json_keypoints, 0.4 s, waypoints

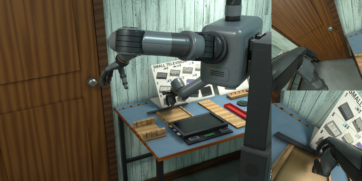R 548 -337 33, 0 -1 -100, 74 -67 1, 9, tips 17 29 108, 26 64 109, 6 44 74, -13 40 67. L 530 199 386, 0 1 -100, -100 0 0, 96, tips 17 13 122, 29 -106 123, 6 -107 125, -18 -107 121. Base. Camera -432 1310 968, 56 -73 -39, -81 -59 -5
{"right": {"points": [547.8, -335.4, 153.3, 537.0, -327.2, 33.2, 558.1, -346.4, 33.4], "thumb": [16.8, 29.0, 107.7], "index": [25.5, 64.1, 108.7], "middle": [5.6, 43.9, 74.5], "ring": [-13.1, 40.2, 66.8]}, "left": {"points": [529.8, 197.8, 505.7, 471.8, 198.7, 385.7, 587.8, 198.6, 385.7], "thumb": [16.9, 12.7, 122.0], "index": [29.1, -106.0, 123.5], "middle": [5.6, -106.9, 124.6], "ring": [-18.0, -107.0, 121.0]}, "base": [0.0, 0.0, 0.000]}

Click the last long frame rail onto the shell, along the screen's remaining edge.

{"right": {"points": [550.6, -336.3, 139.4, 539.5, -326.7, 19.4, 560.9, -345.9, 19.3], "thumb": [16.4, 29.2, 107.7], "index": [25.7, 63.9, 108.6], "middle": [5.6, 43.9, 74.6], "ring": [-13.4, 40.9, 66.0]}, "left": {"points": [529.4, 197.7, 505.9, 471.5, 198.7, 385.8, 587.5, 198.6, 385.9]}}
